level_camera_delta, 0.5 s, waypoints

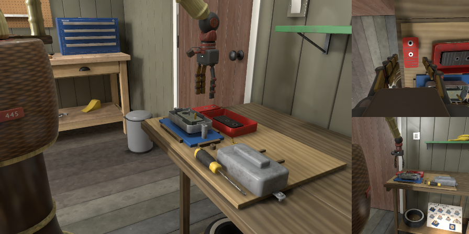R 127 273 1054, 0 100 0, 47 0 -88, 71. Base. Camera 377, 0 34 94, 100 0 0

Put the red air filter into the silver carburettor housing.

R502564500500500499500 B500500500
